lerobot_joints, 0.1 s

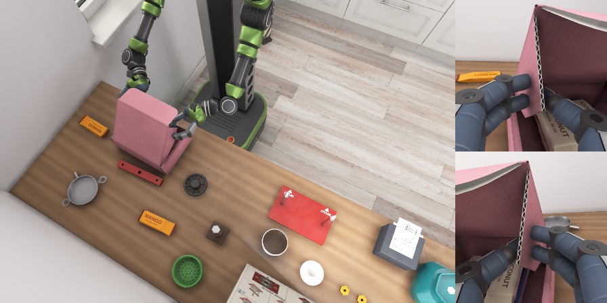R joints 1 -16 74 111 -58 -34, 491 -113 948, 98 19 -5, 19 -98 -2, 0, tips 0 -10 144, 12 7 144, -12 6 144. L joints 5 -14 72 106 -63 -32, 495 115 945, 97 -25 -5, -25 -97 2, 0, tips 0 9 144, 12 -7 144, -12 -7 144. Torso joints 799. Base. Camera 808 585 1965, -31 -23 -92, -49 87 -5
{"right_j1.pos": 1.3, "right_j2.pos": -15.8, "right_j3.pos": 74.0, "right_j4.pos": 110.6, "right_j5.pos": -57.8, "right_j6.pos": -34.5, "right_grip.pos": 0, "right_thumb_x.pos": 0.0, "right_thumb_y.pos": -9.7, "right_thumb_z.pos": 144.0, "right_index_x.pos": 11.5, "right_index_y.pos": 6.9, "right_index_z.pos": 144.5, "right_middle_x.pos": -11.5, "right_middle_y.pos": 5.8, "right_middle_z.pos": 144.4, "left_j1.pos": 4.9, "left_j2.pos": -13.9, "left_j3.pos": 72.0, "left_j4.pos": 105.8, "left_j5.pos": -63.5, "left_j6.pos": -32.4, "left_grip.pos": 0, "left_thumb_x.pos": 0.0, "left_thumb_y.pos": 8.9, "left_thumb_z.pos": 143.7, "left_index_x.pos": 11.5, "left_index_y.pos": -7.3, "left_index_z.pos": 144.4, "left_middle_x.pos": -11.5, "left_middle_y.pos": -7.4, "left_middle_z.pos": 144.0, "t1.pos": 799.4, "forward.pos": 0.0, "left.pos": 0.0, "turn_left.pos": 0.0}

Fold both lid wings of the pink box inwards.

{"right_j1.pos": 2.4, "right_j2.pos": -14.7, "right_j3.pos": 69.8, "right_j4.pos": 111.5, "right_j5.pos": -60.4, "right_j6.pos": -38.4, "right_grip.pos": 0, "right_thumb_x.pos": 0.0, "right_thumb_y.pos": 0.7, "right_thumb_z.pos": 139.3, "right_index_x.pos": 11.5, "right_index_y.pos": -1.6, "right_index_z.pos": 142.2, "right_middle_x.pos": -11.5, "right_middle_y.pos": -2.8, "right_middle_z.pos": 140.1, "left_j1.pos": 5.7, "left_j2.pos": -12.4, "left_j3.pos": 67.0, "left_j4.pos": 107.4, "left_j5.pos": -65.4, "left_j6.pos": -37.2, "left_grip.pos": 0, "left_thumb_x.pos": 0.0, "left_thumb_y.pos": -1.6, "left_thumb_z.pos": 138.8, "left_index_x.pos": 11.5, "left_index_y.pos": 3.9, "left_index_z.pos": 140.4, "left_middle_x.pos": -11.5, "left_middle_y.pos": -3.7, "left_middle_z.pos": 142.4, "t1.pos": 799.3, "forward.pos": 0.2, "left.pos": 0.0, "turn_left.pos": 0.0}
